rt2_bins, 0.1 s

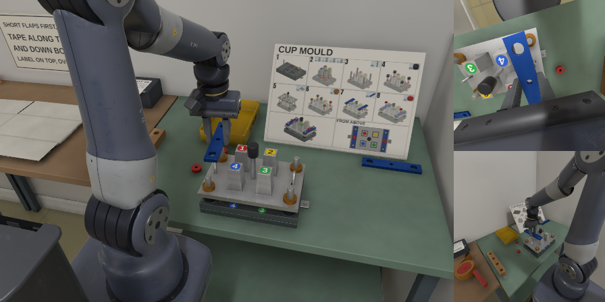R 375 -61 179, 0 -1 -100, -6 100 -1, 31. Base. Camera -297 -297 681, 76 24 -61, 27 -96 -5

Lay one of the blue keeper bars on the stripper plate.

0 127 130 117 128 128 125 255 128 128 128
